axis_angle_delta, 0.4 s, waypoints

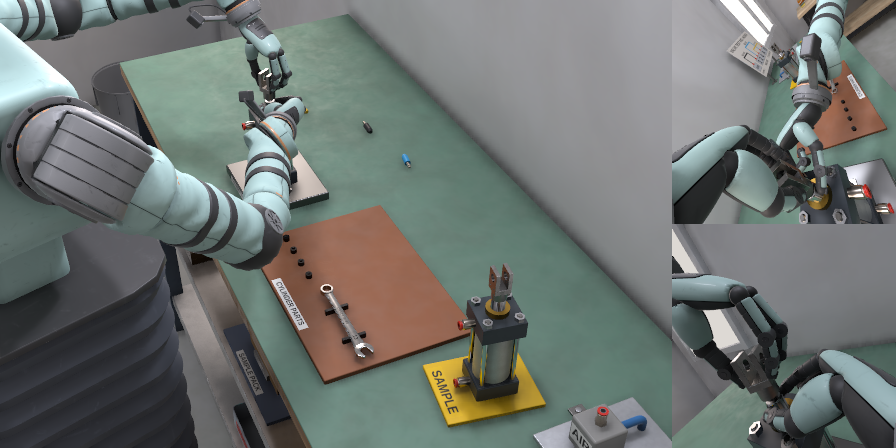R 525 175 184, 8 95 -31, 100 -9 0, 6, tips 13 26 104, 14 53 105, 5 38 53. L 524 176 228, 0 -1 -100, -26 97 -1, 19, tips 13 -22 104, 18 -53 105, 3 -54 105. Base. Camera -271 -1055 1066, 47 62 -62, 78 -62 -3

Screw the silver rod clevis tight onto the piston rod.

right position: 0.0 -0.1 0.1; rotation: 0.62 -0.42 0.66 0.1; gripper: 0.0; thumb: 0.2 1.7 -0.7; index: 0.2 -1.7 -0.6; middle: 0.0 0.0 0.0
left position: -0.1 0.2 -0.1; rotation: 0.00 -0.01 -1.00 48.7; gripper: 0.4; thumb: 0.1 -1.7 -0.5; index: -0.1 1.2 -0.4; middle: 0.0 0.5 -0.2
base: 0.0 0.0 0.0
